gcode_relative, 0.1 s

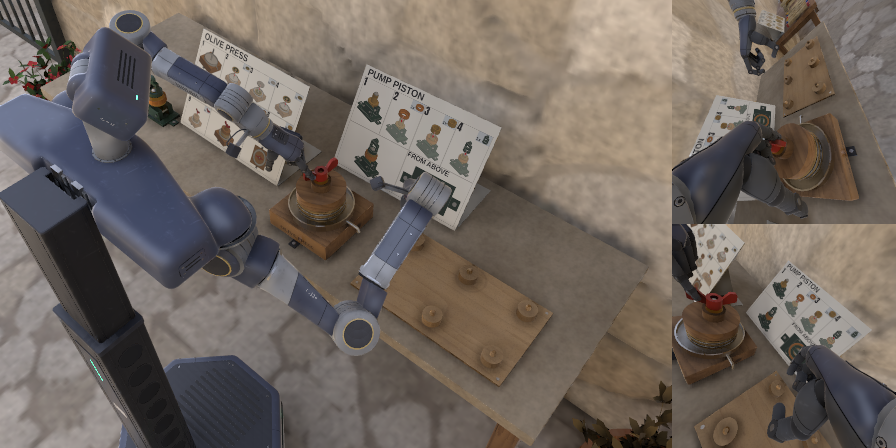R 500 -329 200, -8 15 -98, 87 49 0, 28, tips 16 17 106, 16 77 108, 6 44 74, -10 40 66, -22 39 59. L 439 -27 191, 15 8 -98, -43 90 0, 67, tips 15 7 125, 16 -107 123, 6 -43 74, -10 -40 66, -21 -40 59. Base. Camera -342 -845 1315, 49 42 -76, 65 -76 0

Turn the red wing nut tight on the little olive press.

T1 G91 G1 X0.0 Y0.0 Z0.0 A0.0 B0.0 C0.0 S28.4
T2 G91 G1 X0.7 Y2.0 Z0.0 A0.0 B0.0 C0.0 S51.6
